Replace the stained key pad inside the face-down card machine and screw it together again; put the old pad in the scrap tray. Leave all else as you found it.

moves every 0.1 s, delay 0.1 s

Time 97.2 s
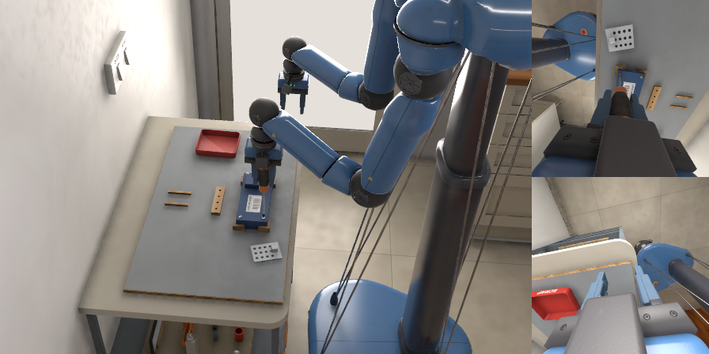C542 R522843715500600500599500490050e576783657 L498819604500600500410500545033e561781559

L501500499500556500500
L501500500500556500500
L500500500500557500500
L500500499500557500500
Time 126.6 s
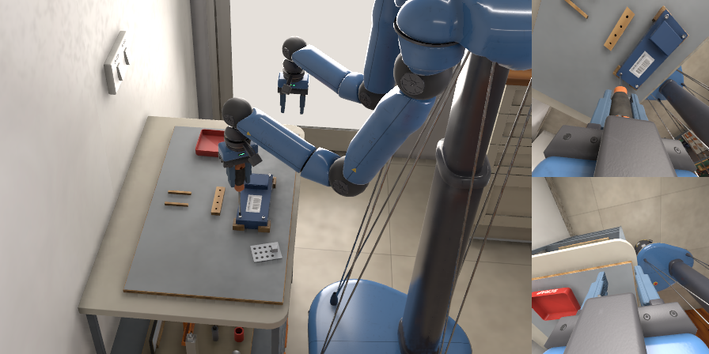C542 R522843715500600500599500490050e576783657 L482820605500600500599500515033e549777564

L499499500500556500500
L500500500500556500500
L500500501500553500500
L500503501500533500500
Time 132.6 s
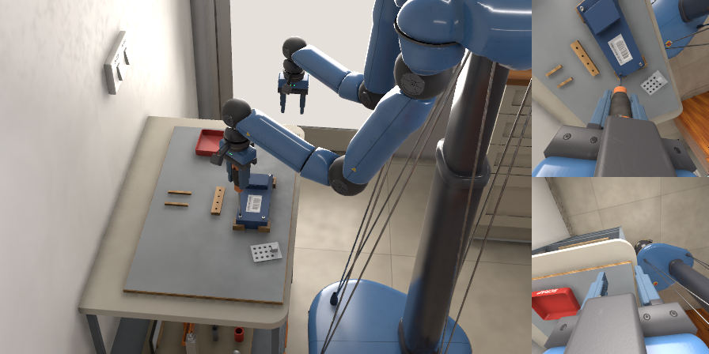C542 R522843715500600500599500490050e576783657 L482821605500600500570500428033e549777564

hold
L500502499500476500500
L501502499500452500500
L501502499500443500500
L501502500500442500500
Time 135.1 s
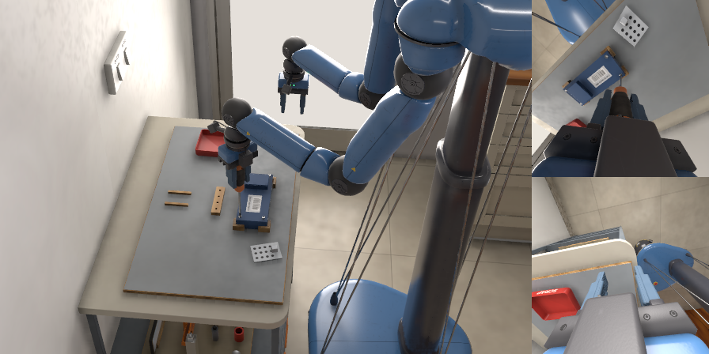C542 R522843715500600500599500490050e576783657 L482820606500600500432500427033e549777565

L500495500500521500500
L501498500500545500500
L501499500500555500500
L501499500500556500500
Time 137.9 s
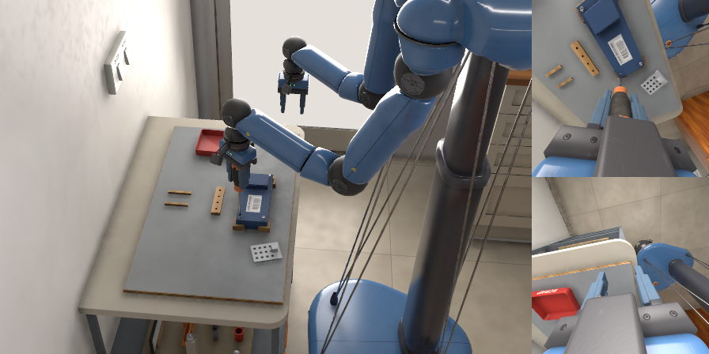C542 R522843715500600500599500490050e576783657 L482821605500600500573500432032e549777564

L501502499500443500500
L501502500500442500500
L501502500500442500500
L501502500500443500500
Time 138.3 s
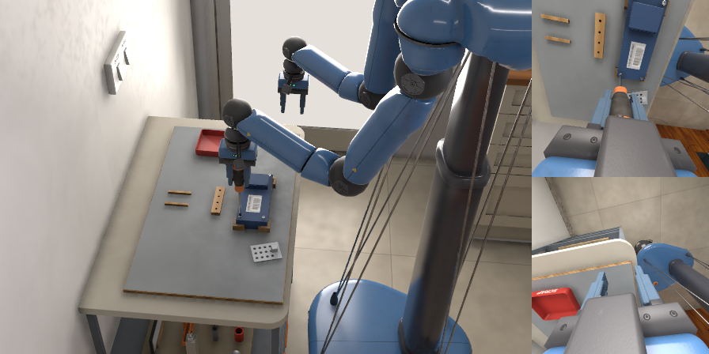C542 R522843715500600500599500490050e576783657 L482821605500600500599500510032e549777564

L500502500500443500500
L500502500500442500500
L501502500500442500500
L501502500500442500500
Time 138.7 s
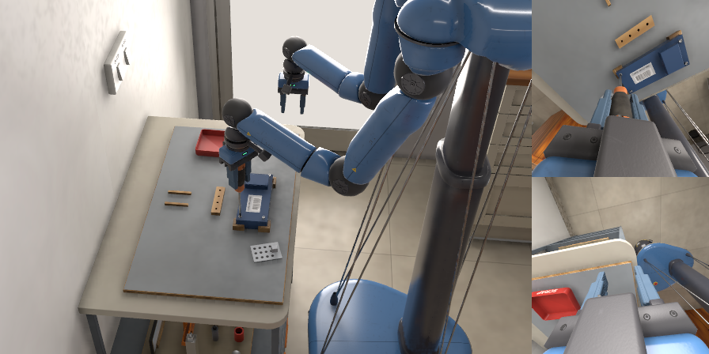C542 R522843715500600500599500490050e576783657 L482821605500600500557500582032e549777564

L500502500500442500500
L500502500500442500500
L500502500500442500500
L500502500500443500500
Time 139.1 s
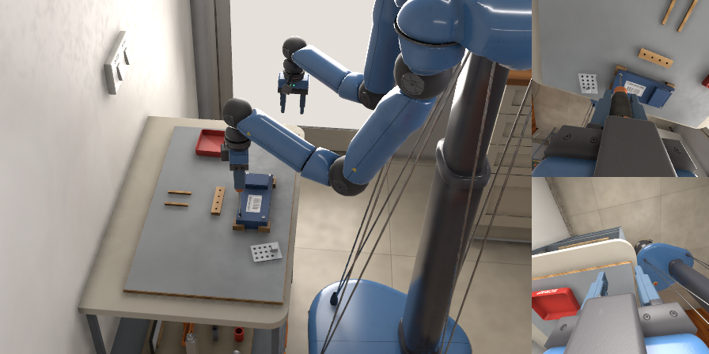C542 R522843715500600500599500490050e576783657 L482821605500600500473500596033e549777564

L500502500500442500500
L500502500500442500500
L500502500500442500500
L500502500500443500500
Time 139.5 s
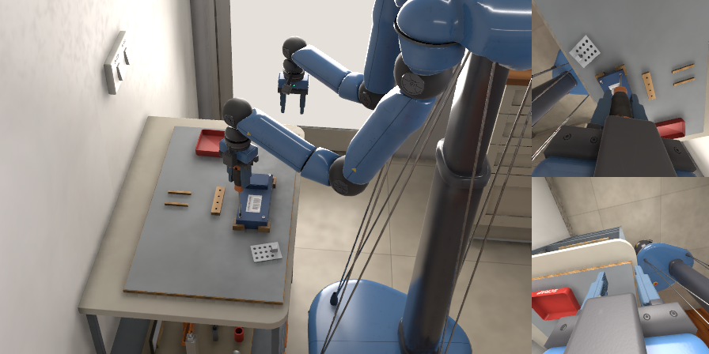C542 R522843715500600500599500490050e576783657 L482820606500600500405500532033e549777564

L500502500500442500500
L500502500500442500500
L499502499500442500500
L499502499500446500500
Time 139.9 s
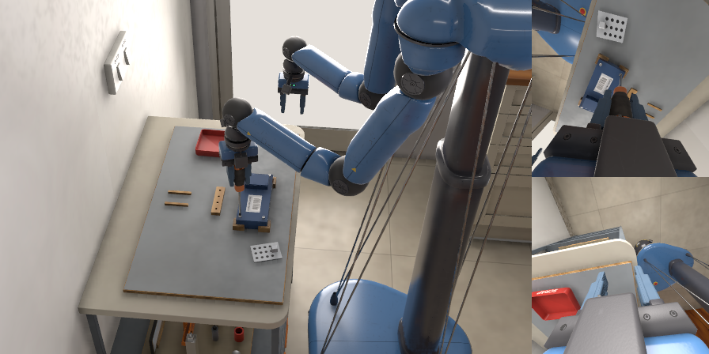C542 R522843715500600500599500490050e576783657 L482820606500600500414500448033e549777565

L500498499500466500500
L500495500500492500500
L500495500500522500500
L501498500500545500500
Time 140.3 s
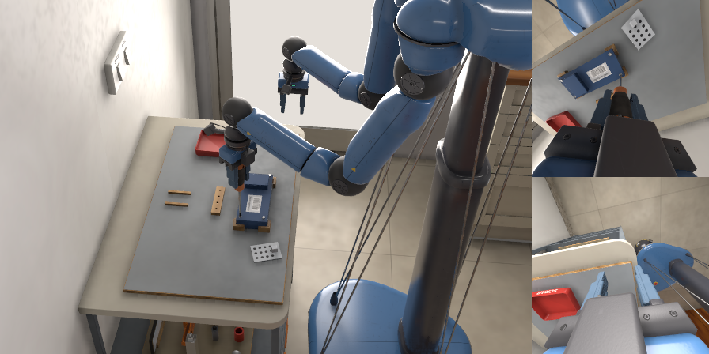C542 R522843715500600500599500490050e576783657 L482819605500600500428500431032e549777565

L501499500500554500500
L501499500500556500500
L501500500500557500500
L501500500500557500500
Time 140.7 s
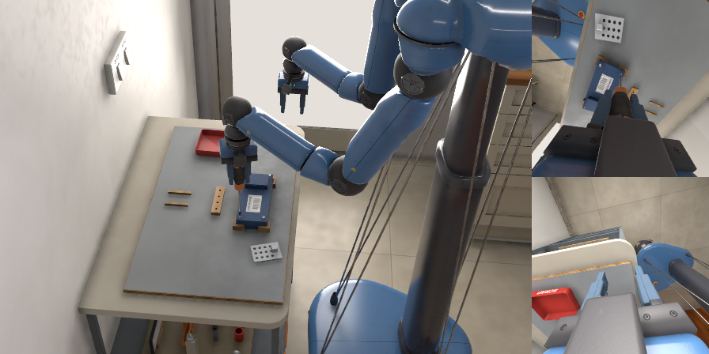C542 R522843715500600500599500490050e576783657 L482819605500600500400500506032e549777565

L501499500500556500500
L501499499500556500500
L501500499500557500500
L500500499500556500500
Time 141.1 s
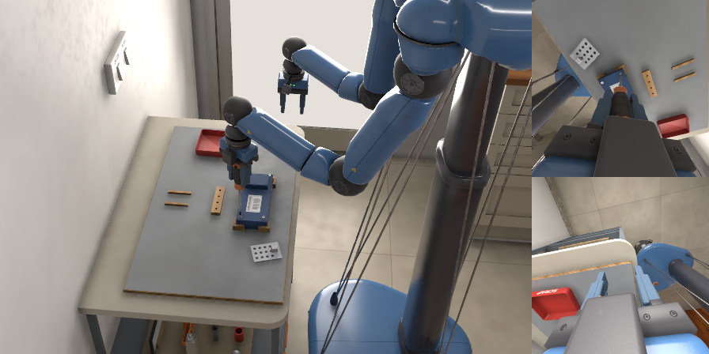C542 R522843715500600500599500490050e576783657 L482819605500600500440500580032e549777564

L500500499500556500500
L500499499500557500500
L500499499500557500500
L500499500500557500500
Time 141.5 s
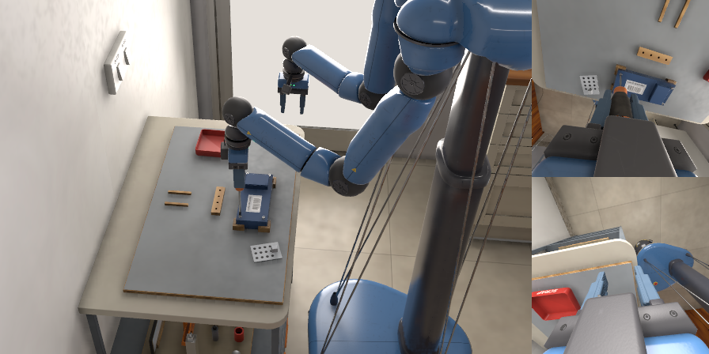C542 R522843715500600500599500490050e576783657 L482819605500600500523500597032e549777564

L500500500500556500500
L500500500500556500500
L499499500500557501500
L499499500500557501500
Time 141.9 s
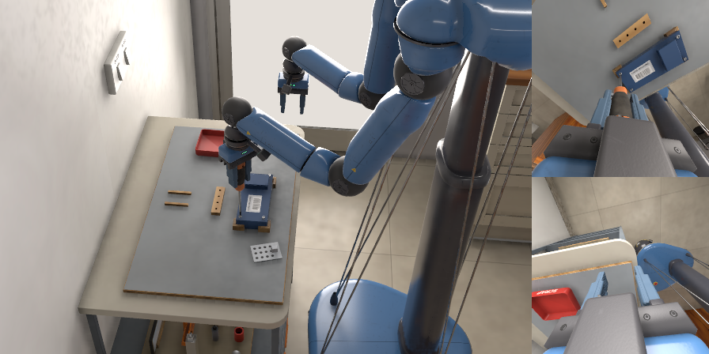C542 R522843715500600500599500490050e576783657 L482819605500600500589500545032e549777564

L500500500500556500500
L500500500500556500500
L499499500500556500500
L499500500500553500500
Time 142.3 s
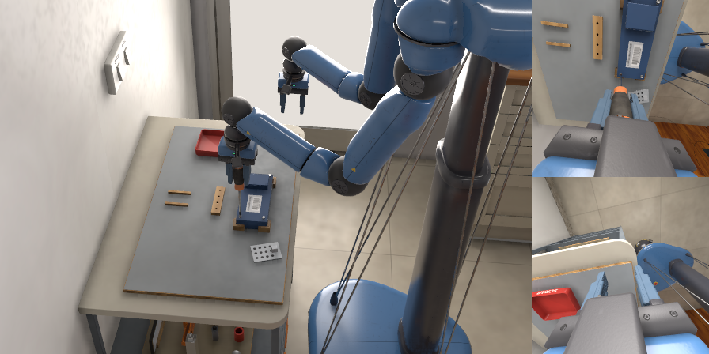C542 R522843715500600500599500490050e576783657 L482819605500600500592500462032e549777564

L500503500500533500500
L501506500
L501505500
L500502500500500500500
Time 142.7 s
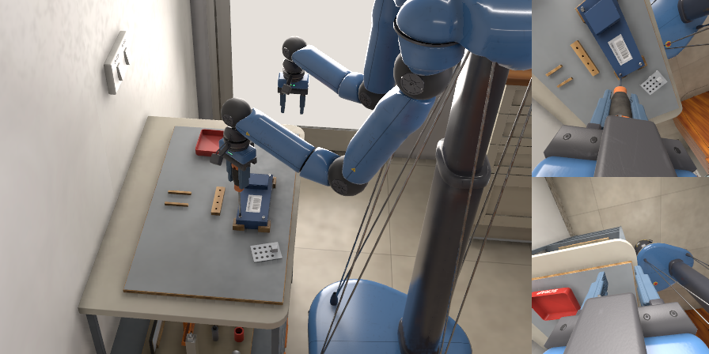C542 R522843715500600500599500490050e576783657 L482820605500600500570500429032e549777564

hold
L500502500500500500500
L500502500500496500500
L500502499500476500500
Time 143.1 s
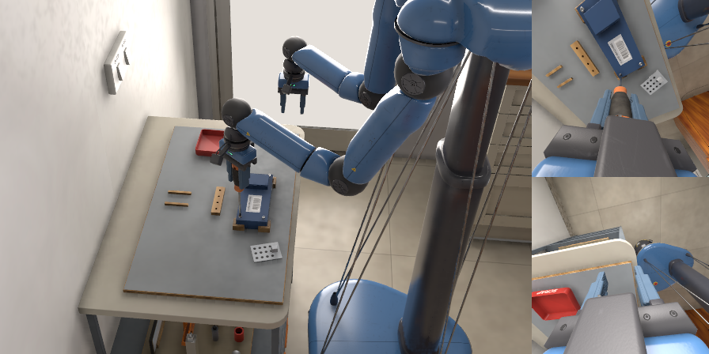C542 R522843715500600500599500490050e576783657 L482820605500600500570500429032e549777564

L501502499500454500500
L501502499500444500500
L501502499500442500500
L501502500500442500500
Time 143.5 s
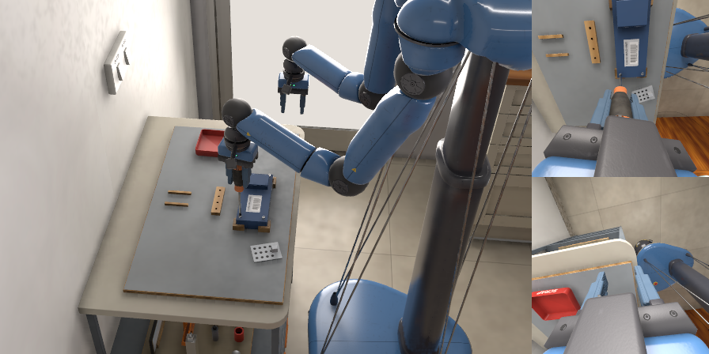C542 R522843715500600500599500490050e576783657 L482820605500600500599500488032e549777564

L501502500500443500500
L501502500500443500500
L501502500500442500500
L501502500500442500500
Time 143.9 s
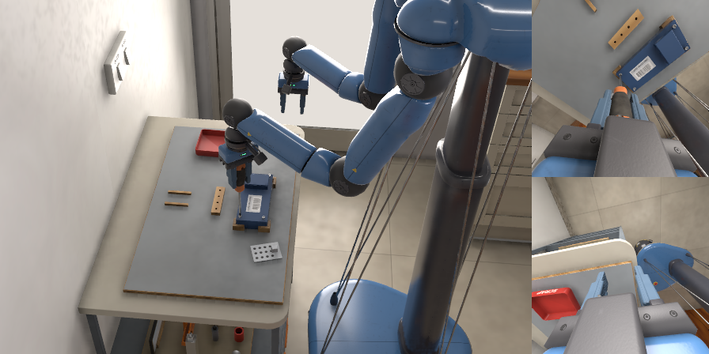C542 R522843715500600500599500490050e576783657 L482820605500600500565500576032e549777564

L500502500500442500500
L500502500500442500500
L500502500500442500500
L500502500500442500500
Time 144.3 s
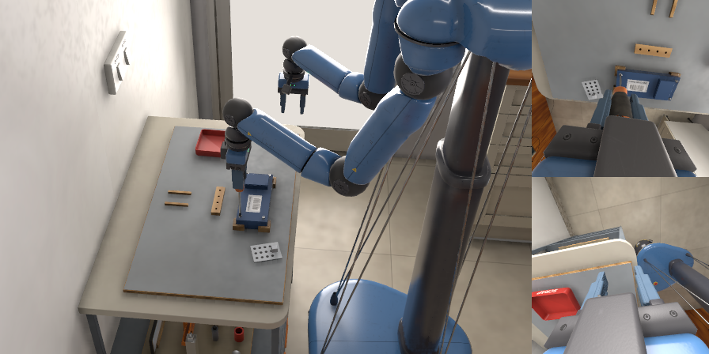C542 R522843715500600500599500490050e576783657 L482820605500600500484500599032e549777564

L500502500500443500500
L500502500500443500500
L500502500500442500500
L500502500500442500500
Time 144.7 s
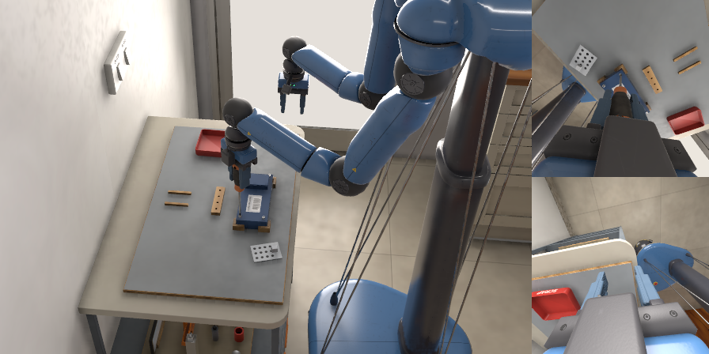C542 R522843715500600500599500490050e576783657 L482820605500600500421500561032e549777564

L500502500500442500500
L500502500500442500500
L499502500500443500500
L499502499500443500500
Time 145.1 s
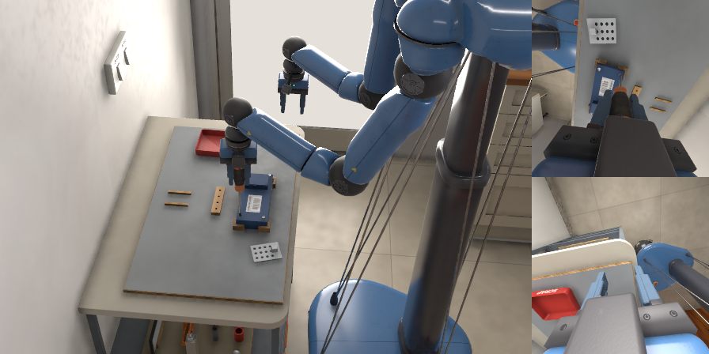C542 R522843715500600500599500490050e576783657 L482820606500600500402500478032e549777565

L500502499500446500500
L500498499500466500500
L500495499500492500500
L500495500500521500500
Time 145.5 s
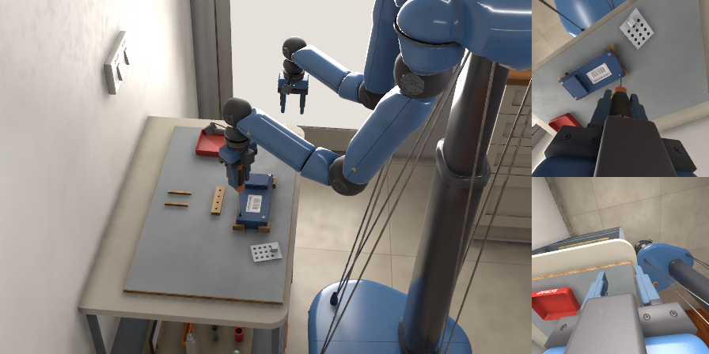C542 R522843715500600500599500490050e576783657 L482820605500600500432500427032e549777565

L501498500500545500500
L501499500500555500500
L501499500500556500500
L501499500500556500500
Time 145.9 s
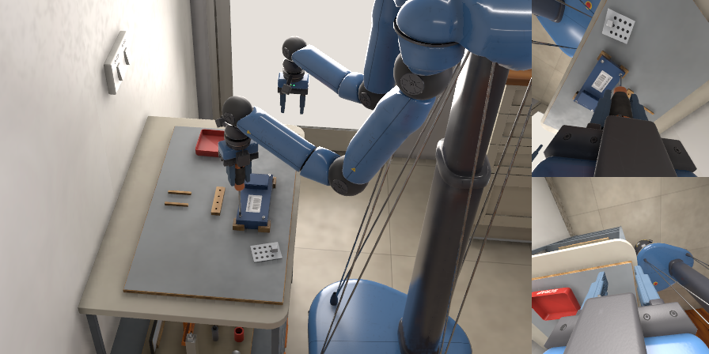C542 R522843715500600500599500490050e576783657 L482819605500600500401500485032e549777565

L501500500500557500500
L501500500500557500500
L501500499500556500500
L500499499500556500500
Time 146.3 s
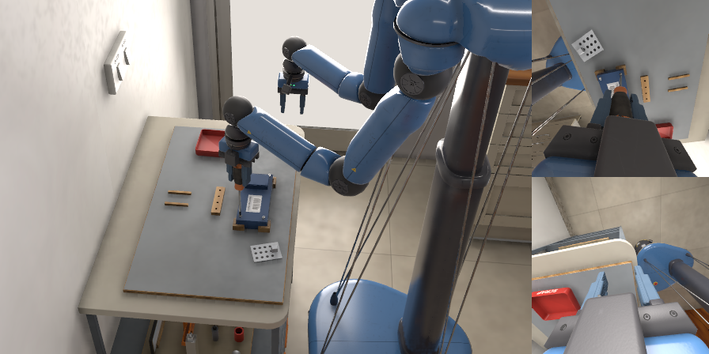C542 R522843715500600500599500490050e576783657 L482819605500600500432500573032e549777564

L500499499500557500500
L500499500499557500500
L501500499499556500500
L500500499500557500500
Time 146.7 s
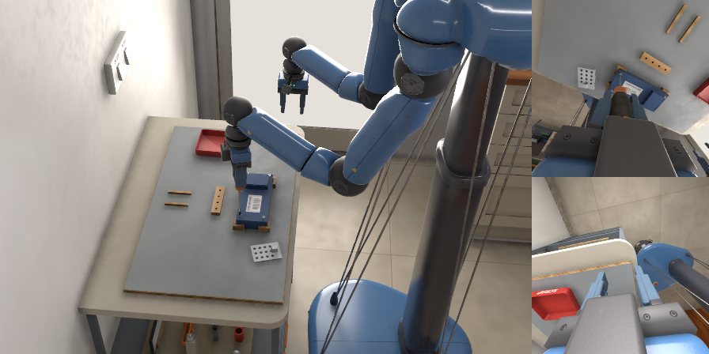C542 R522843715500600500599500490050e576783657 L482819605500600500501500600032e549777564

L500500499500557500500
L500499500500556500500
L500499500500556500500
L499499500500557500500
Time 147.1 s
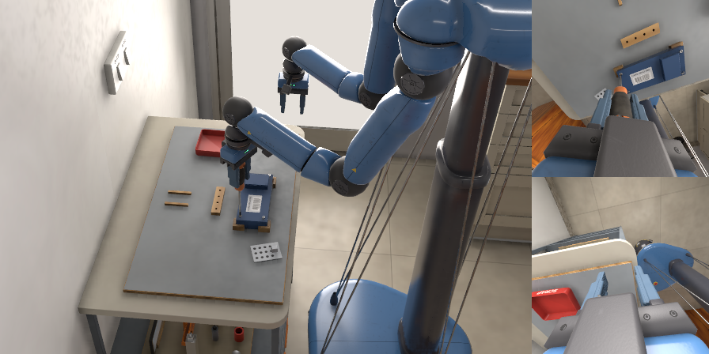C542 R522843715500600500599500490050e576783657 L482819605500600500583500555032e549777564

L499500500500557500500
L499500500500556500500
L500499500500557500500
L500499500500557500500
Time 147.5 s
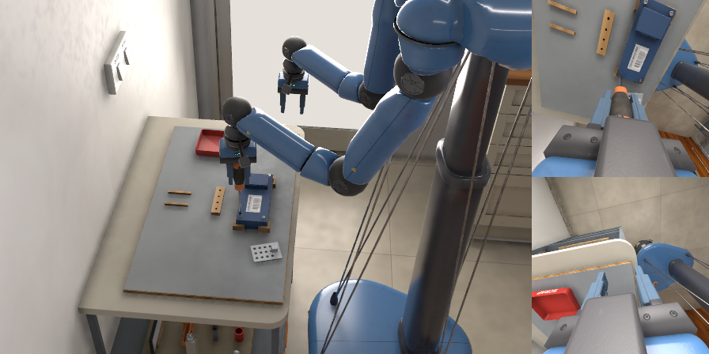C542 R522843715500600500599500490050e576783657 L482819605500600500598500482032e549777564

L500500500500552500500
L500504500500532501500
L500506500500511501500
L500504500500502500500
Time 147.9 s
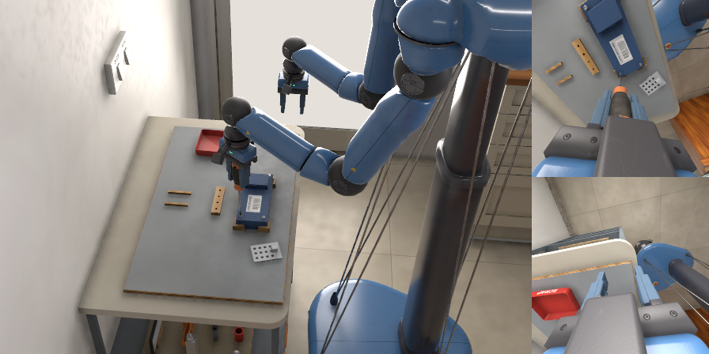C542 R522843715500600500599500490050e576783657 L482820605500600500570500429032e549777564

L500502500
hold
hold
L500502499500475500500
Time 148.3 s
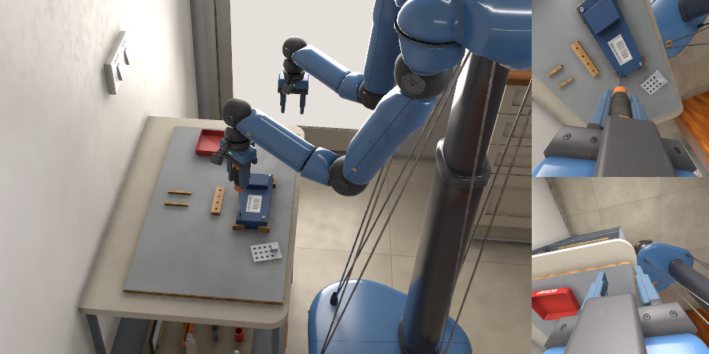C542 R522843715500600500599500490050e576783657 L482820605500600500570500428032e549777564

L500502499500451500500
L501502499500443500500
L501502500500443500500
L501502500500443500500
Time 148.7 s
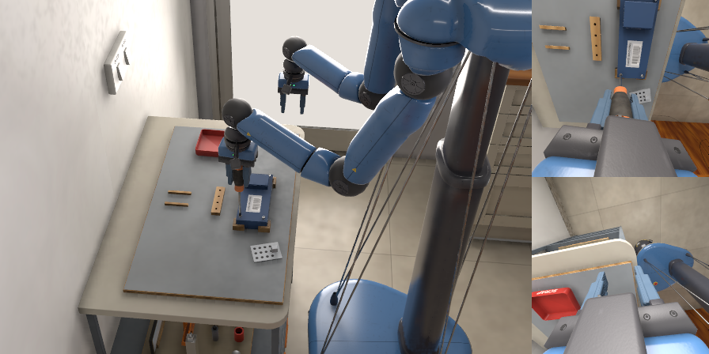C542 R522843715500600500599500490050e576783657 L482820605500600500600500510032e549777564

L501502500500442500500
L501502500500442500500
L501502500500442500500
L500502500500443500500
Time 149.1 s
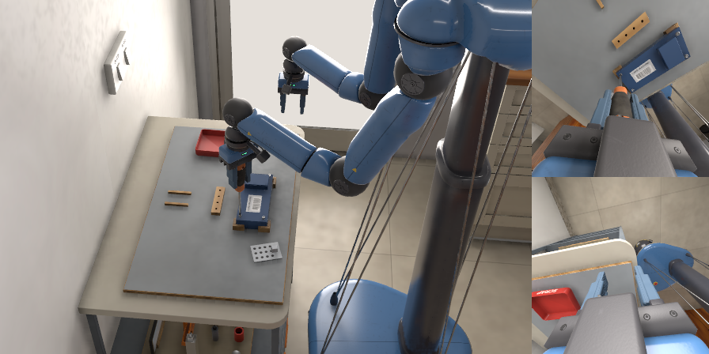C542 R522843715500600500599500490050e576783657 L482820605500600500565500576032e549777564

L500502500500443500500
L500502500500442500500
L500502500500442500500
L500502500500442500500
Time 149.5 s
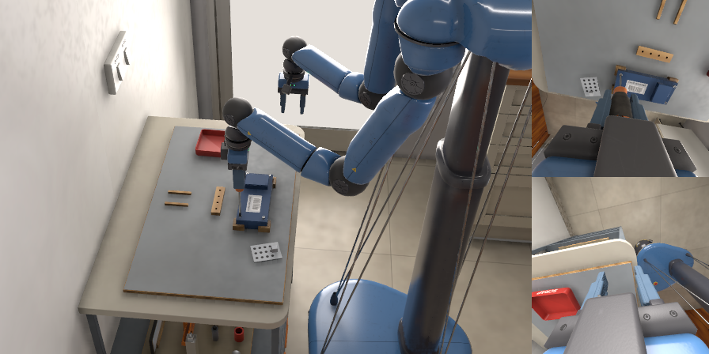C542 R522843715500600500599500490050e576783657 L482820605500600500474500597032e549777564

L500502500500442500500
L500502500500442500500
L500502500500443500500
L500502500500443500500
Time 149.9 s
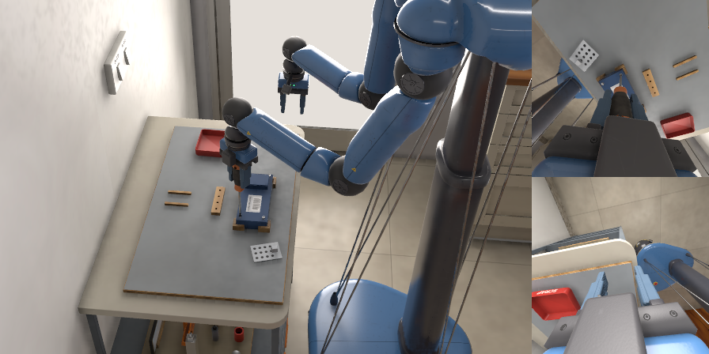C542 R522843715500600500599500490050e576783657 L482820605500600500415500552032e549777565

L500502500500442500500
L500502500500442500500
L499502500500446500500
L499502500500466500500
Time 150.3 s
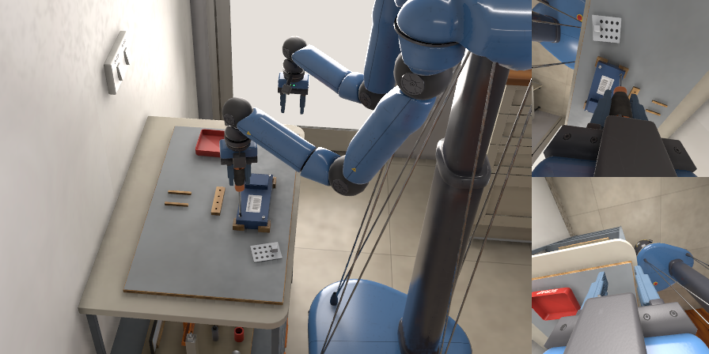C542 R522843715500600500599500490050e576783657 L482820606500600500404500471032e549777565

hold
hold
hold
R497497492500500500536 L500497499
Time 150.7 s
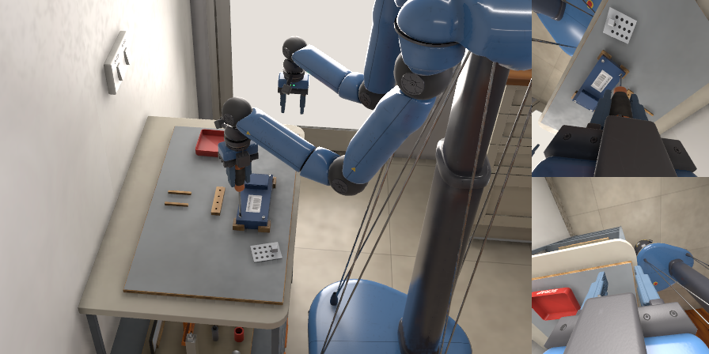C542 R522843715500600500599500490050e576783657 L482820606500600500408500462032e549777565

R493494483 L500491499500499500500
R489490471 L500484498500498500500
R487487460 L499480495500497501500
R485485455 L494480480502491504500
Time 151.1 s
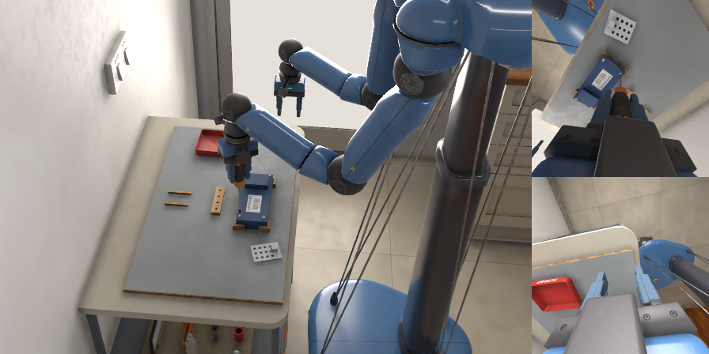C542 R516838701500600500599500490069e580783654 L481813604498600501409499458032e548777565

R485485455 L490482463504484508500
R485485455 L488483454504481509500
R484485455 L487483452504480510500
R484485455 L487484451504479510500
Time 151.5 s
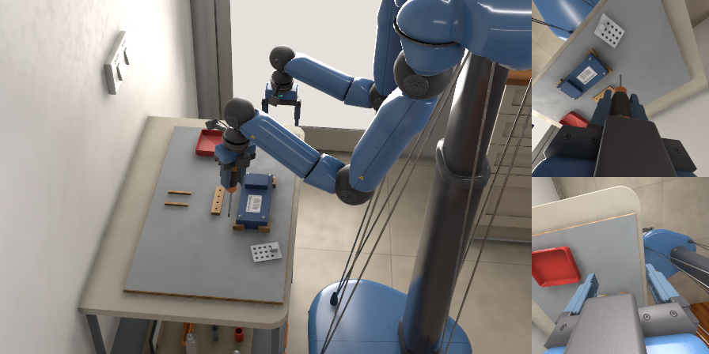C542 R510832683500600500599500490086e583783653 L476806586485599505424492436032e553780557

R484485456 L487484452503479510500
R483485456 L487483452503479510500
R484485455 L487483451504480510500
R484485455 L487484451504480510500
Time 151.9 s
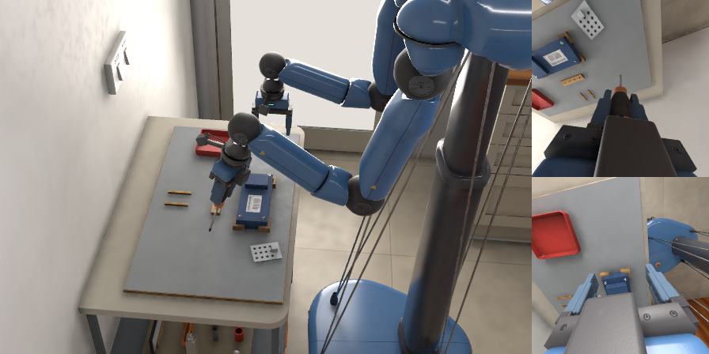C542 R502825661500600500599500490086e580783655 L469798562467594504453487413032e558781551

R484485455 L487483451504479510500
R483485455 L487483452504480509500
R484486458 L488485455503482509500
R488489468 L491489467502486507500
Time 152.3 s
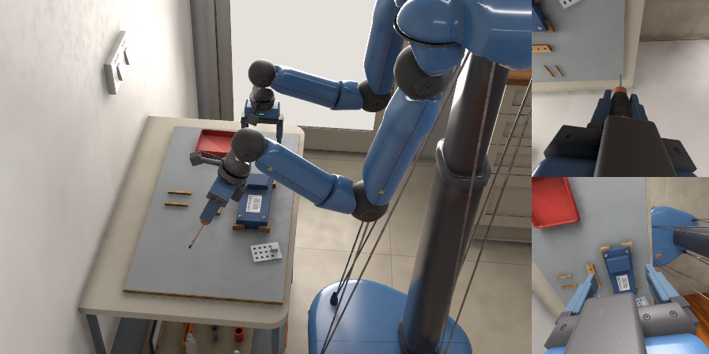C542 R496819644500600500599500490086e572783654 L464792543455589499480488403032e558781547

R492492478 L495492480501491504500
R496496489499500501500 L498495491501496502500
L500498498500499501500
hold
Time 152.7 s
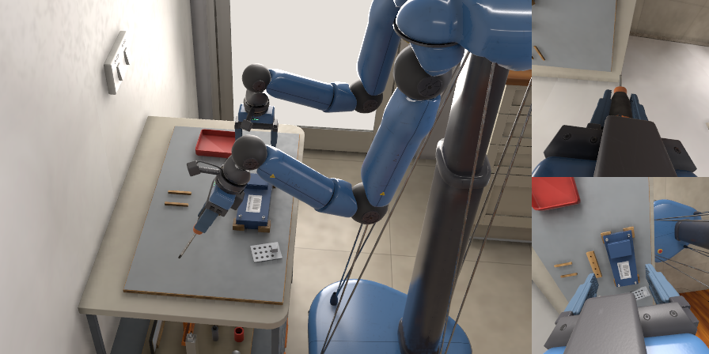C542 R493817638499600500599501490086e569783653 L463790537452588496488489401032e558781546

R500500501500500500500
hold
hold
hold
hold
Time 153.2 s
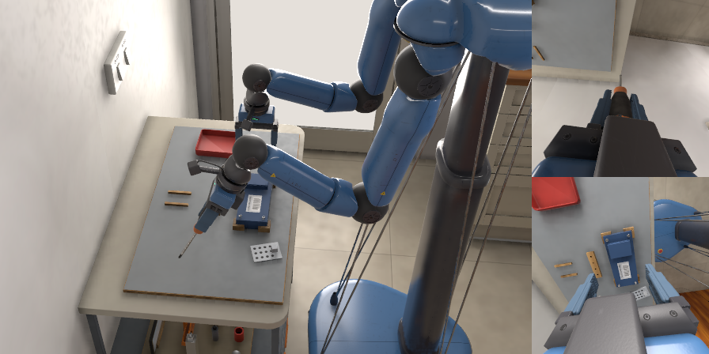C542 R493817638499600500599501490086e568783653 L463790537452588496488489401032e558781546

hold
R500502500 L500502501
R500508500e500508500 L500508500e500508500
R500517500e500517500 L500516500e500517500
R500523500e500521500 L500522500e501521500
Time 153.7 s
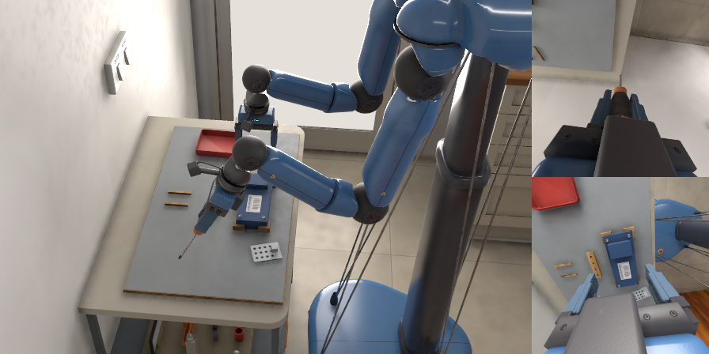C542 R493820638499600500599501490086e569786653 L463793537452588496488489401032e558785546

R499524500e501521500 L500525500e502521500
R500523500e501521500 L500523500e502521500
R501520500e500520500 L501519500e499520500
R501513500e498520500 L501512500e496519500
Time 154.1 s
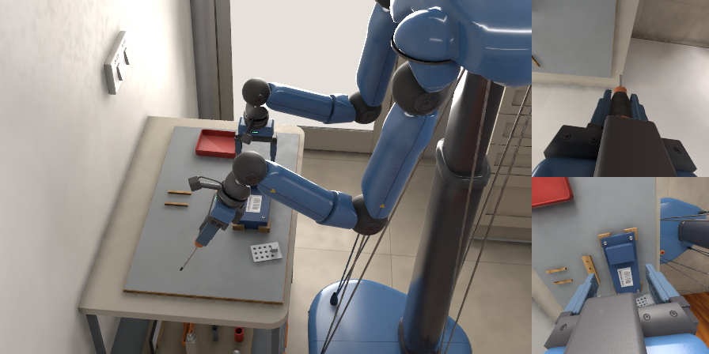C542 R493831638499600500599501490086e569796653 L463804537452588496488489401032e559794546

L500505500
R500500500 L500500500
hold
hold
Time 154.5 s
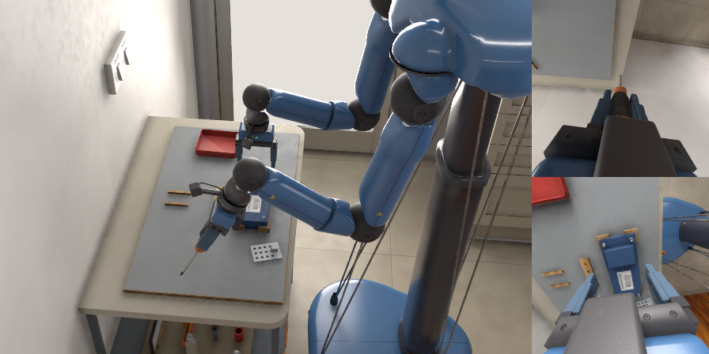C542 R493833638499600500599501490086e568798653 L463806537452588496488489401032e558797546

hold
R500506500
R500513500
R501518500
